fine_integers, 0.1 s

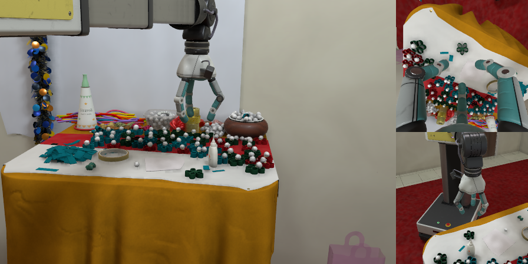R 745 415 930, 0 0 -100, -63 78 0, 58, tips 0 -37 147, 32 19 147, -32 19 147. Camera 112 -353 1142, 62 74 -25, 77 -64 2
74473,41510,92976,10505,-29602,-28,5799,0,-3715,14684,3181,1872,14700,-3182,1872,14700

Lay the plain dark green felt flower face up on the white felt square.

74474,41522,90193,10503,-29601,-30,5827,0,-3739,14734,3205,1898,14707,-3203,1898,14707
